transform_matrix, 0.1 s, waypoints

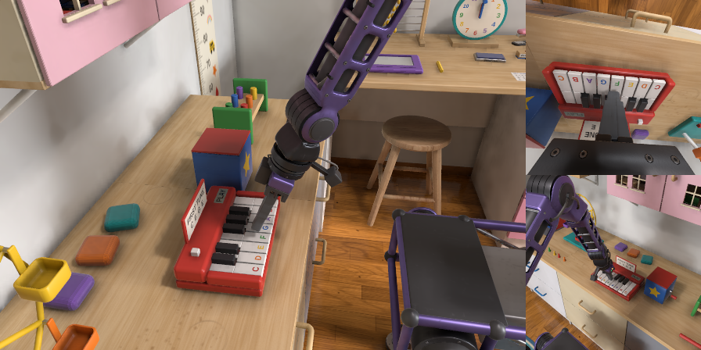R 588 114 70, 38 2 -92, -5 100 0, 0. Camera 446 673 570, 19 -81 -56, -98 -20 -4
matrix: -0.923 -0.047 0.382 0.588 -0.044 0.999 0.018 0.114 -0.383 0.000 -0.924 0.070; gripper: 0.000

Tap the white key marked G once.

matrix: -0.923 -0.048 0.383 0.590 -0.042 0.999 0.024 0.092 -0.383 0.006 -0.924 0.051
